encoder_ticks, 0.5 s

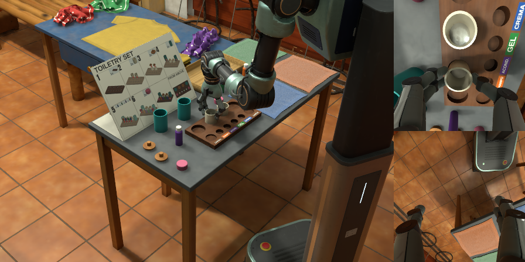R joints -38 79 125 58 -66 -52, 294 -399 204, 0 0 -100, 0 100 0, 126, tips 0 -75 146, 12 74 147, -12 74 147. L joints 1 5 88 5 -88 25, 417 271 58, -1 0 -100, -90 -43 1, 40, tips 0 29 145, 12 -29 146, -12 -28 146. Torso joints 862. Base. Camera -974 910 1117, 74 -31 -60, -38 -93 1
1620,2943,3471,2713,1300,1457,126,0,-75,146,12,74,147,-12,74,147,2055,2109,3044,2108,1042,2333,40,0,29,145,12,-29,146,-12,-28,146,862,0,0,2048

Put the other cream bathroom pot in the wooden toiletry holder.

1620,2943,3471,2713,1299,1457,126,0,-75,146,12,74,147,-12,74,147,2057,2108,3029,2107,1055,2331,25,0,17,142,12,-18,144,-12,-19,144,862,0,0,2048
